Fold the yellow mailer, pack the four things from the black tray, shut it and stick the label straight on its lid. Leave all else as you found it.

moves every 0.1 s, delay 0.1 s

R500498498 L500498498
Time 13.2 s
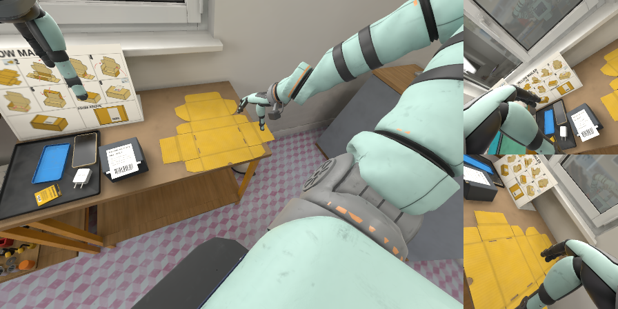C555 R529597356500600500431500572080t513490603i518589604m503590605e583497311 L447542310500600500569500428081t513510603i518411604m503410605e412507239 E456548

B500496496
B500486485
B499473471
R505501503 B499460458
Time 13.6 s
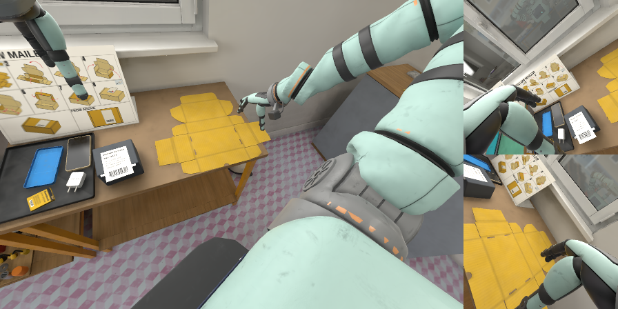C554 R530596356501600501431500572080t513490603i518589604m503590605e583497313 L447542311501600500569500428081t513510603i518411604m503410605e413507238 E456548

B498450447
B497444439
B497441436
B497441437
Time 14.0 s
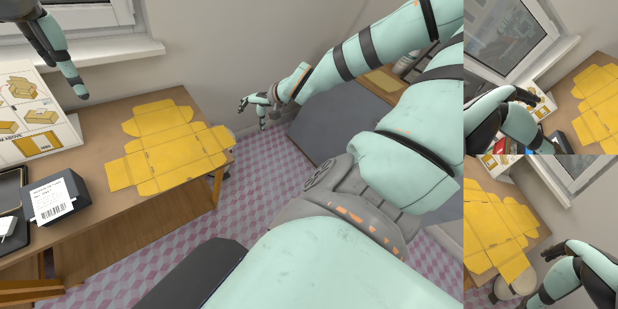C555 R529597355500600500431500572080t513490603i518589604m503590605e579497309 L447542310500600499569500428081t513510603i518411604m503410605e410507233 E456548

B497444441
B498451448
B498461458
B499473471
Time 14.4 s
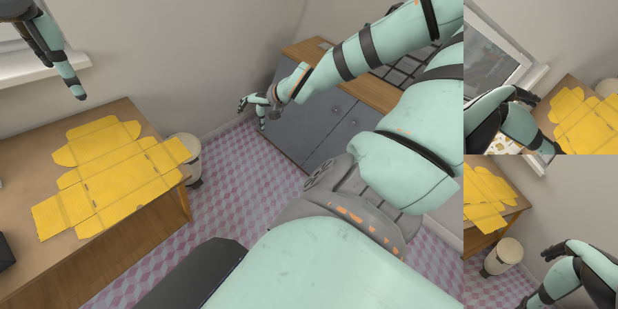C555 R528597355500600500431500572080t513490603i518589604m503590605e579496309 L446542310500600499569500428081t513510603i518411604m503410605e409507234 E456548

L496499495 B500487486
hold
hold
hold
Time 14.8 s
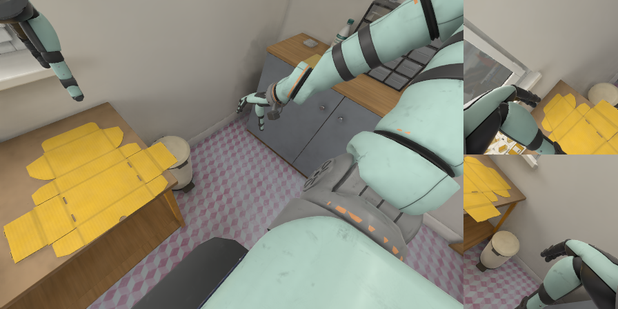C555 R528597355500600500430500572080t513490603i518589604m503590605e582496310 L446542310500600500569500428081t513510603i518411604m503410605e410507237 E456548

hold
hold
hold
hold
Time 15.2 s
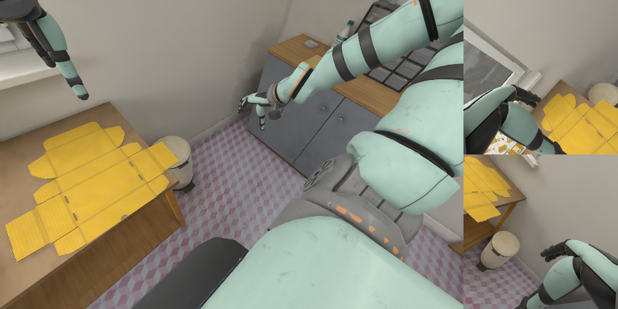C555 R529597355500600500431500572080t513490603i518589604m503590605e582497311 L447542310500600500569500428081t513510603i518411604m503410605e412507238 E456548

hold
hold
hold
E511499
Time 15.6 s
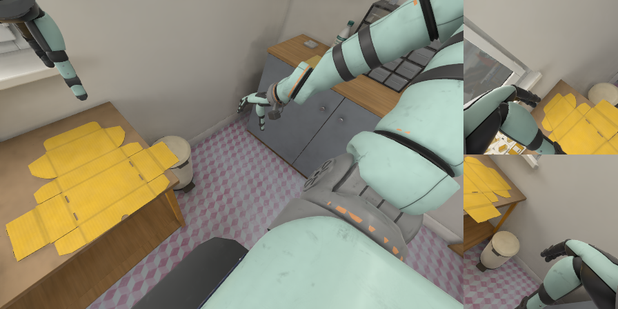C554 R529597356500600500431500572080t513490603i518589604m503590605e583497311 L447542310500600500569500428081t513510603i518411604m503410605e412507239 E456548

E535498
E568496
E600495
E624493
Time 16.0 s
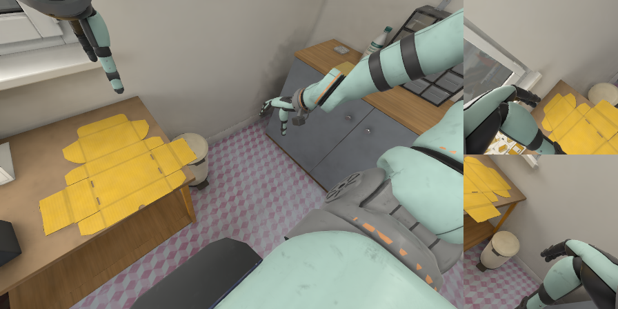C555 R551597348500600500445500583080t513490603i518589604m503590605e596496295 L462542319500600500555500417081t513510603i518411604m503410605e414507254 E466547

E636493
E634493
E619494
E592495
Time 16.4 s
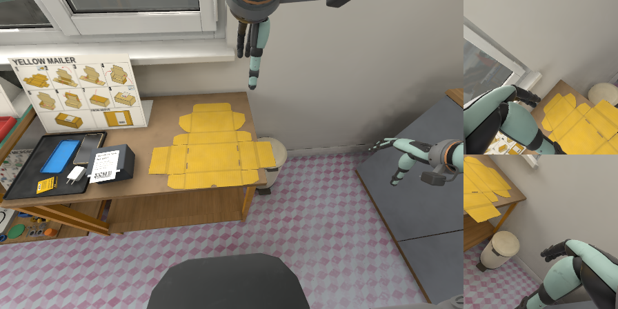C556 R606597303500600500498500600080t513490603i518589604m503590605e615497233 L515542326500600500501500400081t513510603i518411604m503410605e441507297 E499546

E556497
hold
hold
hold
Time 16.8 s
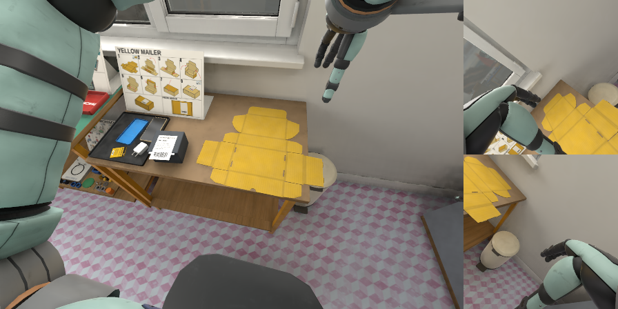C555 R621597274500600500523500597080t513490603i518589604m503590605e612497205 L539543319500600500477500403081t513510603i518411604m503410605e459507310 E514545

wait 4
Li499500500m500504500
Li498500500m500524497
Li496500500m501545480
Li496500500m501545466
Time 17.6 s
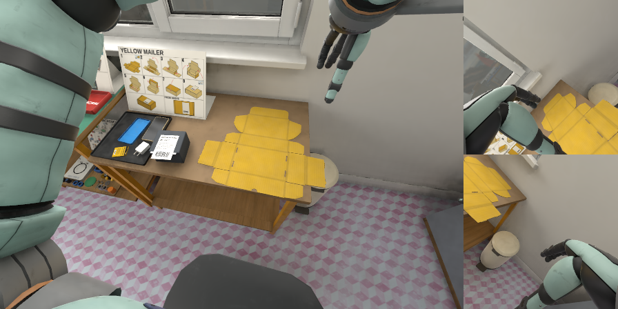C555 R621597274500600500524500597080t513490603i518589604m503590605e612497204 L539543319500600500476500403081t513510603i517411604m503418605e460507310 E514545

Lm501528462
hold
hold
Lm500501496
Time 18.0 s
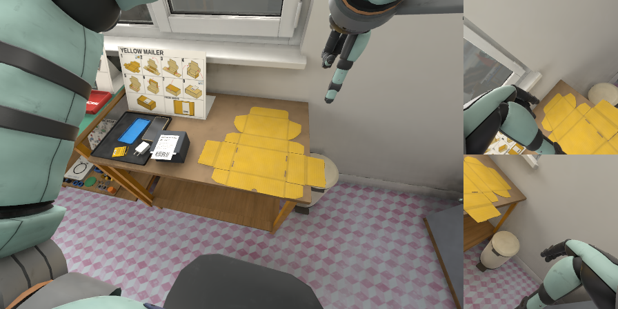C555 R621597274500600500524500597080t513490603i518589604m503590605e612497204 L539543319500600500476500403061t513511603i513412604m505462566e460507310 E514545

hold
Ri499500500m500496500
Ri498500500m500476497
Ri496500500m501455480
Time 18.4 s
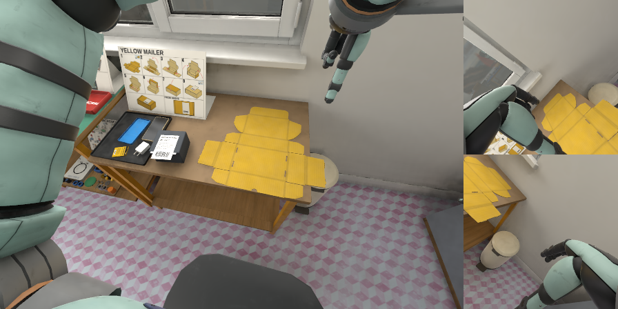C555 R621597274500600500524500597080t513490603i517589604m503587605e612497204 L539543319500600500476500403060t513511603i513412604m505463562e460507310 E514545

Ri496500500m501455466
Rm501472462
hold
hold
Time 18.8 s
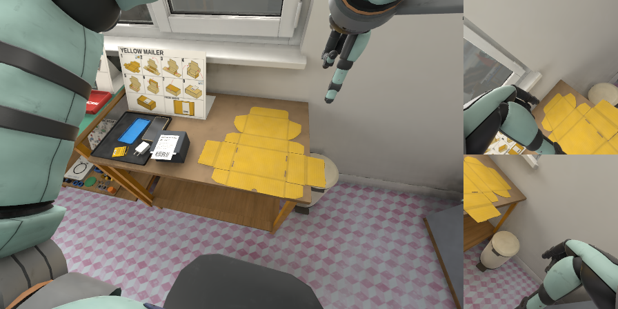C555 R621597274500600500524500597061t513490603i513588604m505538569e612497204 L539543319500600500476500403060t513511603i513412604m505463562e460507310 E514545

Rm500499496
hold
Re503503498
Re505506494
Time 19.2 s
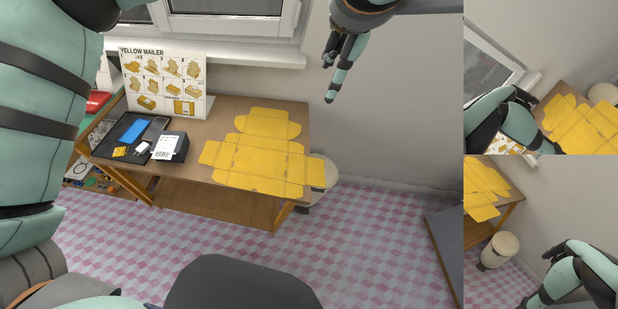C555 R621597274500600500524500597060t513489603i513588604m505537563e612497204 L539543319500600500476500403060t513511603i513412604m505463562e460507310 E514545

Re506508492
Re507510491
R497499501500499500500t500502501i500497501e508512491 L496501500500501500500t500498501i500503501
R484502508502492501500t500508501i500492499e513516497 L486514502501508499500t500492501i500508499
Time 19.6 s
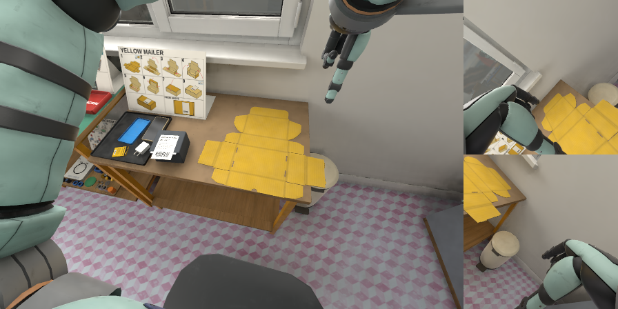C555 R621597274500600500524500597060t513489603i513588604m505537562e614500200 L539543319500600500476500403060t513511603i513412604m505463562e460507310 E514545

R471506516503485501500t500510498i500488493 L475528505502515497500t500490498i500512494
R466507520504483501500t500512494i500488489 L469534508502517496500t500488494i500512489
R465508520504482501500i499491488 L468535508502518497500i499509487
R466507520504482502500i500497494 L470534506503518497500i500503494
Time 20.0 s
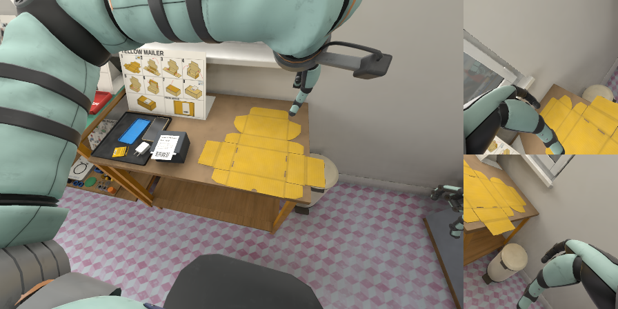C554 R609601281498600504502496600039t513503602i513572597m505537562e621508201 L529556322504600502456504411039t513497602i513428597m505463562e446520317 E514545

R467507519504482502500t497498492i500498496 L471534506503518497500t497502492i500502496
R468508519504483502500 L471535506502518498500e455553497
R467508519504483502500t499498489 L470535506502517497500t499502489
R467507519505482502500t499501493 L470535507502517497500t499499493
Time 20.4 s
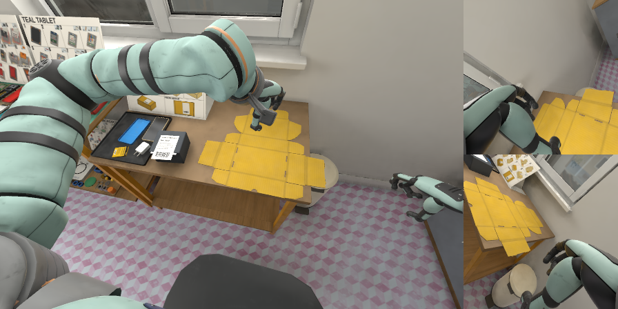C554 R595605290494600508475491597033t513507597i513569591m505537562e630525206 L516572325510599505433510427034t513493597i513431591m505463562e426543319 E514545

R466507520505482501500t499500500i500499500 L469535507502518497500t499500500i500501500
R466508520504482501500t500504501i500496499m500500499 L469535507502518497500t500496501i500504499m500500499
R465508520504482502500t500502498i500501500m501500500 L469535507503518497500t500498498i500499500m501500500
R466507520504482502500t500504498i500499500 L470535507503518497500t500496498i500501500
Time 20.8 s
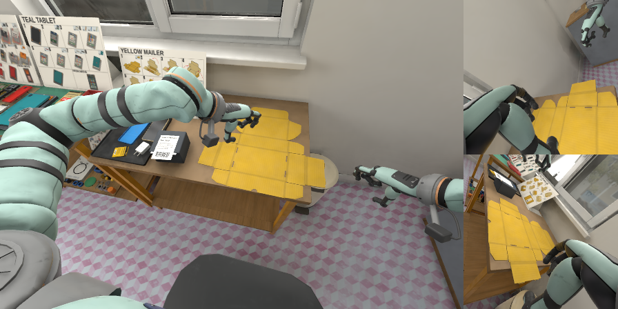C555 R580609300489599511450485585031t513508595i513567591m505537562e634551213 L503588328516599505416516448031t513492595i513433591m505463562e406559309 E514545

R467507520504482501500t500500497i500503501 L471535507502518497500t500500497i500497501m500500501
R467508520504482501500t500499498 L471535508502518497500t500501498
R467508520504483502500 L471535508503518497500e484515480
R468508519504483502500 L471535507503518497500e489520482
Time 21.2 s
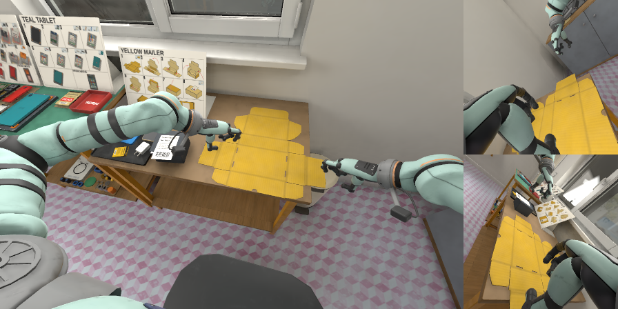C555 R565614309483598513429479567031t513510591i513570592m506537562e631567227 L491604332522598503406522473031t513490591i513430592m505463563e393566297 E514545

R470511518504483502500 L472536506503518497500
R477522513503488501500 L480540504502513498500
R487531507502494500500 L490541502501507500500
R495521502 L496526500501503500500
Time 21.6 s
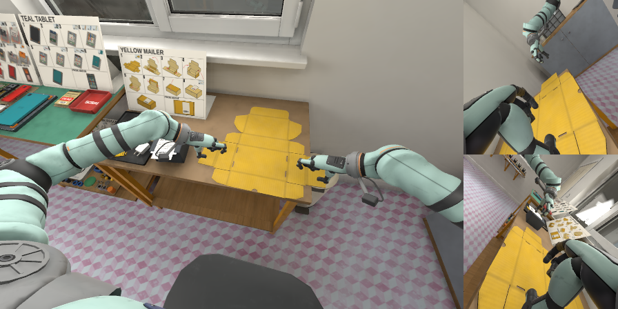C555 R554622316478597513417475549031t513509591i513570592m506537562e624579239 L481621334526596501404526495031t513491591i513430592m505463563e390575290 E514545

R499507499
R500500498500500500500
R500498499
hold
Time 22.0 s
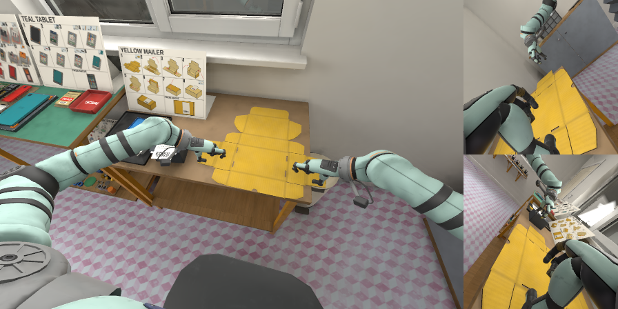C555 R553626316478597513416474548031t513509591i513570592m506537562e622583240 L480626334526596501404526496031t513491591i513430592m505463563e391580289 E514545

hold
hold
R501498498 L501498498
R501497498 L501497498
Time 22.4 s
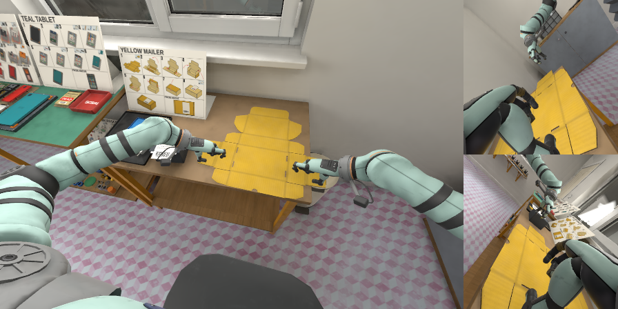C555 R553626316478597513416474548031t513509591i513570592m506537562e622583240 L480626334526596501404526496031t513491591i513430592m505463563e391579289 E514545

hold
hold
hold
R500502499 L500502499
R500510499e500512502 L500510499e502516501
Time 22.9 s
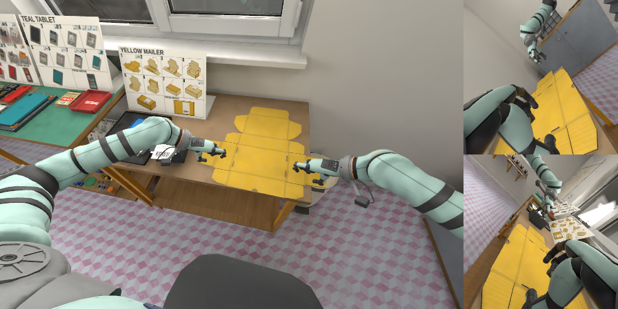C555 R553625316478597513416474548031t513509591i513570592m506537562e622582240 L480625334526596501404526496031t513491591i513430592m505463563e391579289 E514545

R500518499e503521504 L500518499499500501500e501527501
R500523500e504525505 L500523500e500531503
R500520500e505523505 L500520501500500500500e498527503
R500514499e507519505 L500515499e496523504
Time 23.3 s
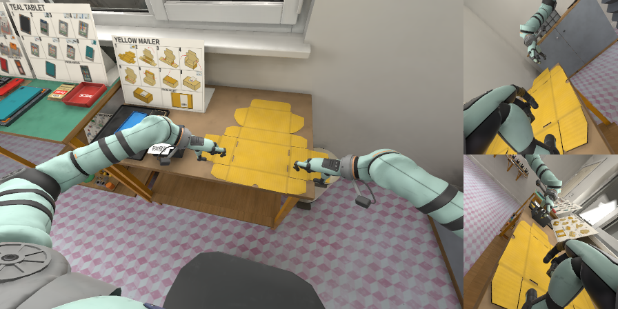C556 R552626312478597512416475548031t513509591i513570592m506537562e622582237 L479626330525597500403525496031t513491591i513430592m505463563e390581285 E514545

R500505498e506511505 L500506498501500499500e497514503
R500498499 L500498498e499505501
R499496499 Le502501500
hold
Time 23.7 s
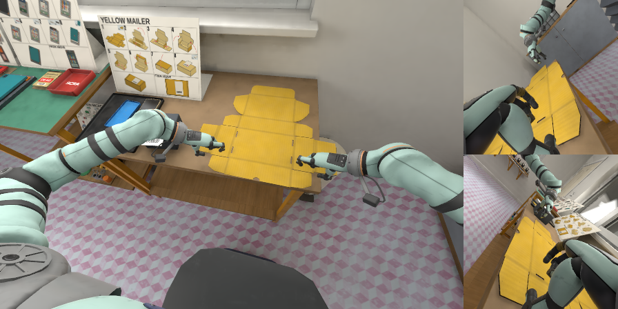C559 R551621307478597513416475548031t513509591i513570592m506537562e623578233 L478621325526597501404526496031t513491591i513430592m505463563e387578280 E514545

L500499500
hold
R500502499 L501501500
R501506498 L503505498
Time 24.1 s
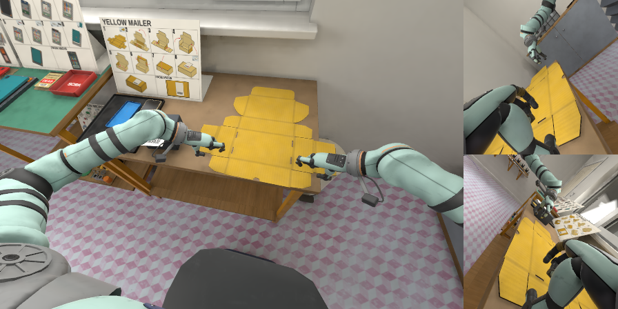C559 R551622308478597513416474548031t513509591i513570592m506537562e623579234 L478622326526596501404526496031t513491591i513430592m505463563e388579281 E514545

R501512497 L503512498501500501500
R500521498 L502521499
R500524499 L501523499
R500518500 L500518499
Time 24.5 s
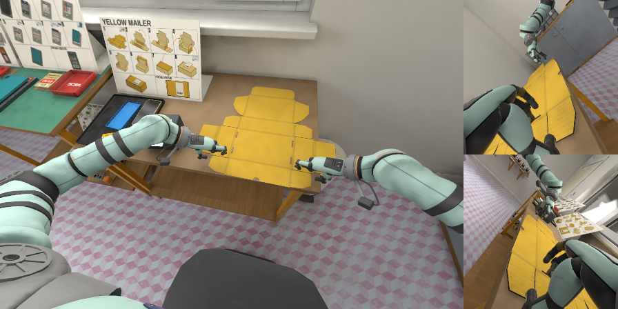C558 R551628308478597513416474548031t513509591i513570592m506537562e622582233 L479628326526597501403526496031t513491591i513430592m505463563e390583280 E514545

R500510499 L500510499500500500500
L500506498
R499506500500500501500
hold
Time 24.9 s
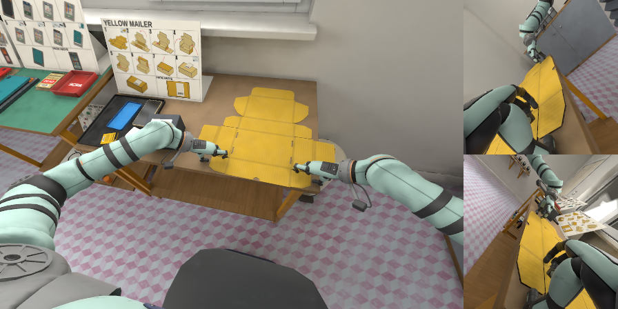C558 R551632309478597513416475548030t512511590i513570592m506537562e621585234 L479632327525597502403525496030t511490591i513430592m505463563e391586281 E514545

Rt501498501
R498505500 L502504500t502502501
R495503501 L504502499
R493502502t502498500 L507501498
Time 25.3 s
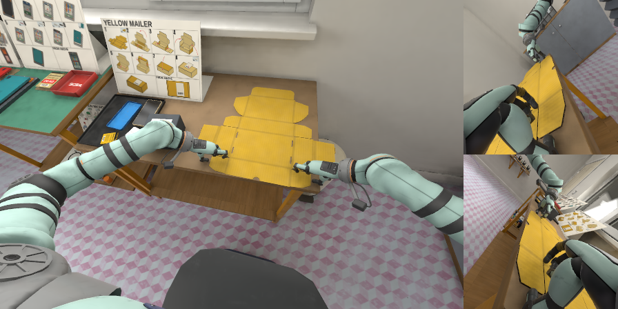C558 R551632309479597513416475548030t512510591i513570592m506537562e621585234 L479632327524597502403524496031t512490591i513430592m505463563e391585281 E514545

R493502502t501498500 L507501498t502501500
R494502500 L506501498
R494502500t502500500 L505501498
R495501500t502501500 L504500498t502499500
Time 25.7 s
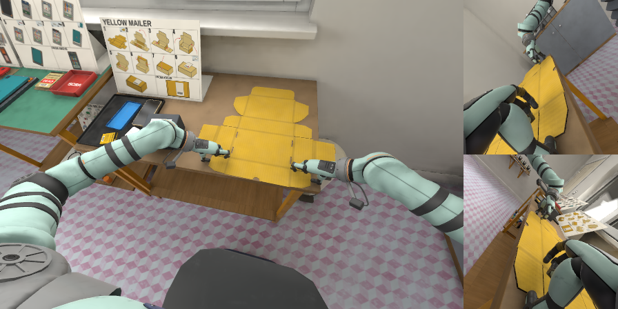C558 R549631309479597513416475548033t512507591i513570592m506537562e620585235 L481631326524597502403524496033t512493591i513430592m505463563e392585281 E514545

R496499500t503502500 L504498498
R496496500t504503500 L504496498t503497500
R495493500 L504492497t503496499
R499491499t503505499 L509490496
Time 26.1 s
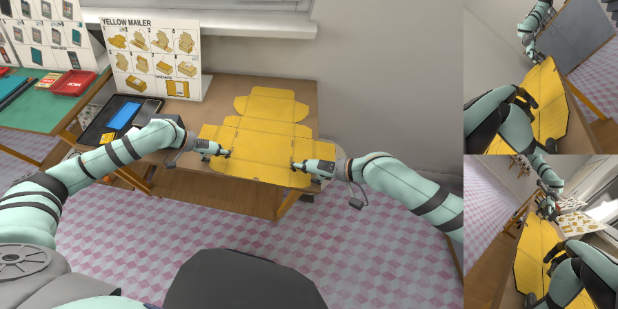C559 R549631308478597512416475548035t512505592i513570592m506537562e620585235 L481631325524597501403525496035t512495592i513430592m505463563e392585281 E514545

R508492496t502506498 L518492494t502494498
R515495494t502507497 L525496492t503493497
R518498494t503508497 L527498492t503492497
R514502496t503509497 L523497493t503491497
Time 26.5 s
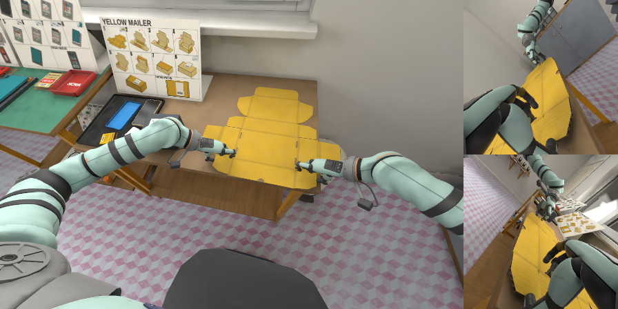C558 R553628307478597513416475548036t512505592i513570592m506537562e622582232 L487628324525597502403525497036t512495592i513430592m505463563e394585283 E514545

R506508497t503509496 L516493495t503491496
R500509499t503509496 L511490496
Rt503509496 L512487495t503491496
R495500500t503509495 L515487495t503492496
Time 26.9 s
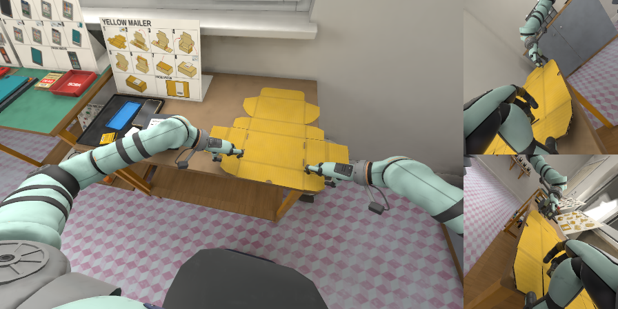C558 R559631306478597513416475548033t512507592i513570592m506537562e623582229 L492626323524597502403524497033t512493592i513430592m505463563e397585286 E514545

R496500500 L517489494t502493497
R496500500i500499500 L519493494t502494497
L520497494t502497498
R496499501t503507494 L519502495t502501499
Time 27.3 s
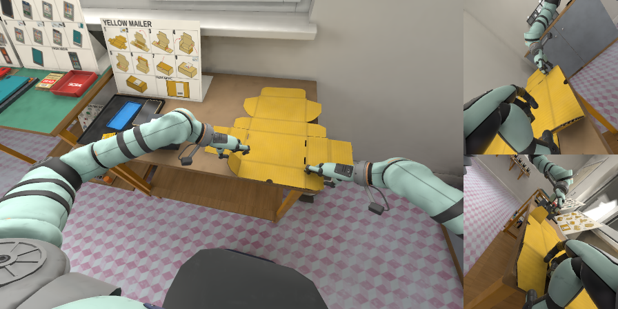C558 R559632306477596513416474547031t512510592i513571591m506537562e623583229 L497619322524597502403524497025t513484589i513430592m505463563e399583291 E514545

Rt502504495 L518508495500500496500
L516510495500500493500t501508502
Rt499495500 L515504494500500491500t500507501
R500498498t498493501 L514502494501500491500t499508501
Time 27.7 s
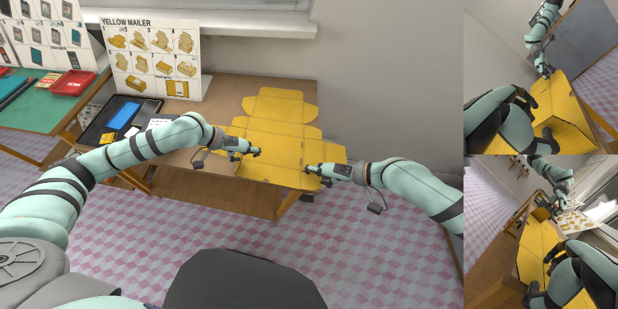C559 R558632306477596513416474548022t516518588i513569591m506537562e623582228 L506620319529596501404529497024t515484589i513430592m505463563e404588290 E514545

Rt498493501 L514505494501500490500t499507500
Rt498493501 L513507495500500491500t499506500
Rt498493500 L510510497500499492500t499505499
L506511498500499496500
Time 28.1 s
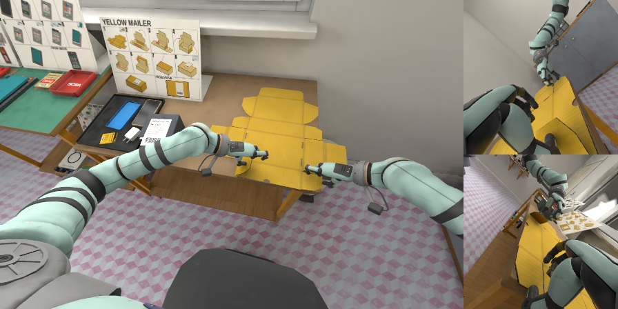C558 R559631306477597513416474548027t513513590i513569591m506537562e623582228 L512623317542591502409542497032t514491591i513430592m505463563e407595287 E514545

Rt500498500 L501512499500500505500t499502499
L498512500500500511500
Rt501501500 L497510500500500511500
L497508500500500508500t500501499
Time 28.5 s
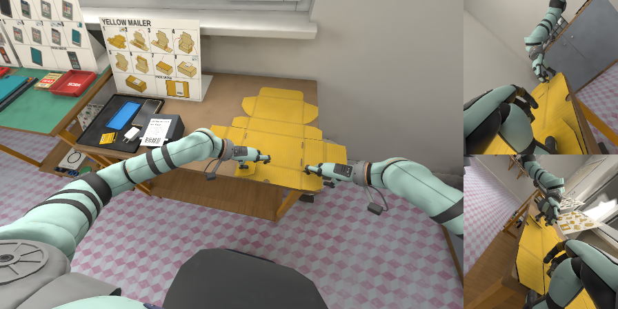C558 R559632306477597513416474548032t512508591i513569591m506537562e623582228 L513628317538593502407538496033t513492591i513430592m505463563e409596287 E514545

hold
hold
hold
L499505500t500505499
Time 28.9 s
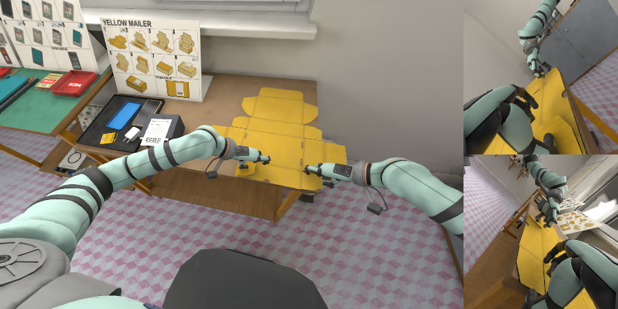C558 R559632306477596513416474548031t513509591i513569591m506537562e623583229 L513629318530595502405531496030t513489591i513430592m505463563e410595289 E514545

hold
Lt500506499
R499499500
hold
Lt500507499
hold
Lt499507499
hold
R497498501 Lt499508499
R494498502
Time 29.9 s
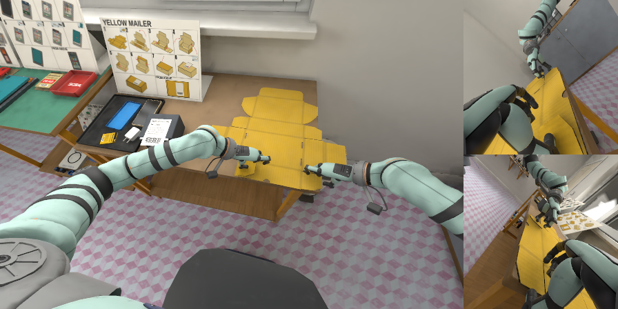C558 R558632306477596513416474548031t513509591i513569591m506537562e623583229 L513629318530595502405530496030t513490591i513430592m505463563e410595290 E514545

R494499502500501499500
R494499501 Lt500508498
R494497501500500500500
R495496501
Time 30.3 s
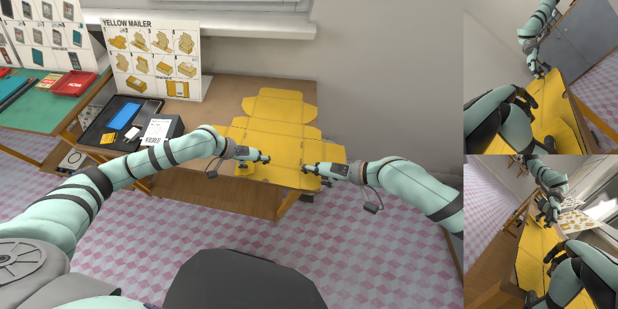C558 R557632307478597513416475549032t512508591i513569591m506537562e622583230 L513629318530595502405530496032t511492591i513430592m505463563e410595290 E514545

R495493501
R495491501t501503499 Lt502505498
R494489501
R492488502t501504498 Lt503504498
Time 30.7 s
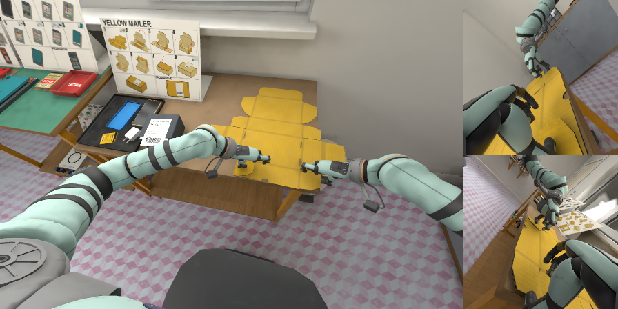C558 R556629307478597513416475548033t512507592i513569591m506537562e623582231 L512629318530595502405530496034t511493591i513430592m505463563e410595290 E514545

R490486502 Lt503503498
R488485503 Lt504502498
R489486503t500499500
R489487503 Lt504502498
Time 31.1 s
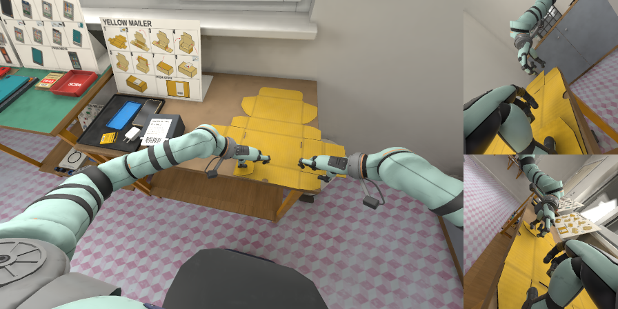C558 R552623308478597513416475549029t513511590i513569591m506537562e623580233 L513629318530595502405530496033t512492591i513430592m505463563e411594290 E514545

R487489503
R485491503 L501506498499500499500
R484496503501500502500
R483501504502500504500
